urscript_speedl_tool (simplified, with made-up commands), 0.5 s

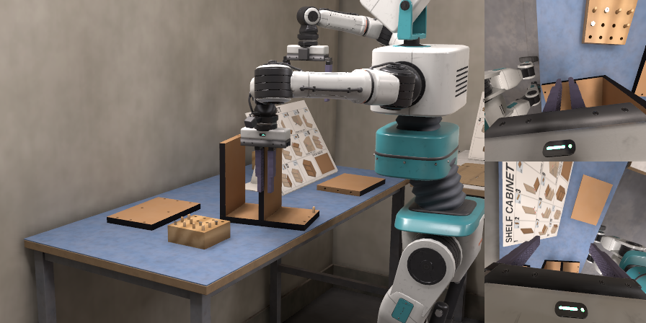R 212 280 2347, 0 100 0, 90 0 -44, 128. L 64 480 1917, 1 100 1, -93 1 36, 18. Base. Camera 605, 0 21 98, 100 0 0

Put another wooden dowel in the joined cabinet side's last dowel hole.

right: speedl(in_tool([0.000, 0.000, 0.000, 0.00, 0.00, 0.00]), a=5)
right: rq_move(1)
left: speedl(in_tool([0.146, 0.231, 0.049, 0.00, 0.00, 0.00]), a=5)
left: rq_move(219)
set_base([0.000, 0.000, 0.000])
